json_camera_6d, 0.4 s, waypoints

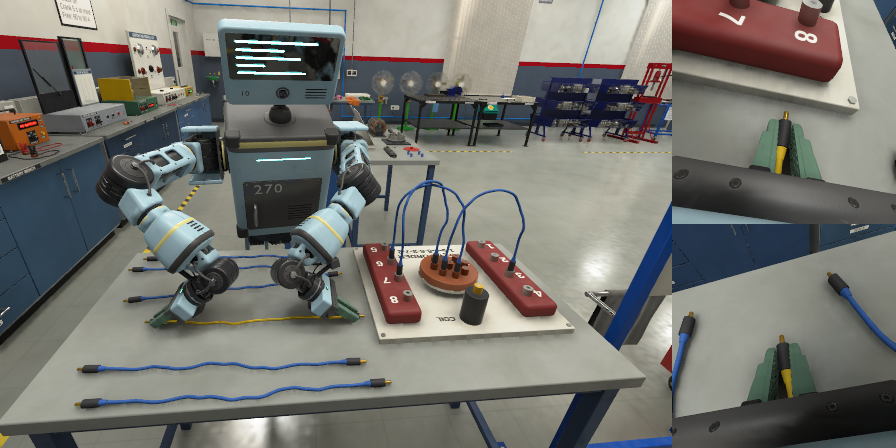R -439 236 833, -81 55 20, -8 -44 90, 14. L 43 232 872, 76 56 34, 8 44 -90, 14. Base. Camera 604, 3 -90 -44
{"right": {"position": [-0.439, 0.236, 0.833], "rotation": [-0.585, -0.707, -0.396, -0.076, -0.439, 0.895], "gripper": 0.014}, "left": {"position": [0.043, 0.232, 0.872], "rotation": [0.649, -0.704, -0.288, 0.077, 0.438, -0.896], "gripper": 0.014}, "base": [0.000, 0.000, 0.000]}

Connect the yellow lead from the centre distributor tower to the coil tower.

{"right": {"position": [-0.414, 0.140, 0.777], "rotation": [-0.829, -0.533, -0.170, 0.042, -0.361, 0.931], "gripper": 0.000}, "left": {"position": [0.043, 0.104, 0.806], "rotation": [0.832, -0.555, 0.019, 0.238, 0.325, -0.915], "gripper": 0.000}, "base": [0.000, 0.000, 0.000]}
